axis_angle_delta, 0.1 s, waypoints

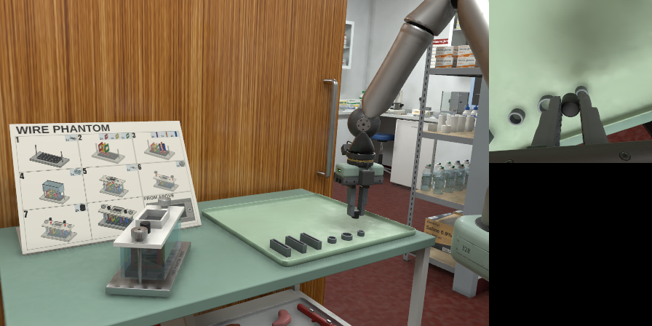R 235 -302 928, 0 0 -100, -100 -6 0, 18. Base. Camera 739 643 1242, -21 -96 -19, -98 21 4

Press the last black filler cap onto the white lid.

position: 13.8 1.9 3.6; rotation: 0.51 -0.83 0.24 0.2; gripper: 0.0
base: 0.0 0.0 0.0
